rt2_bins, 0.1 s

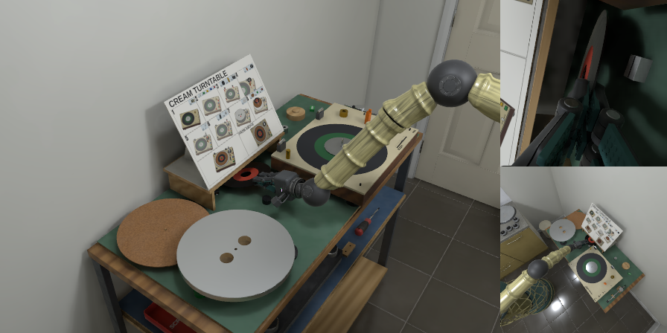R 1070 -101 64, 94 -16 -30, -29 4 -96, 1. Base. Camera 414 934 1042, 45 -66 -60, -83 -55 -1

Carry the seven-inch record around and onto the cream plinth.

0 120 131 128 128 128 133 254 128 128 128
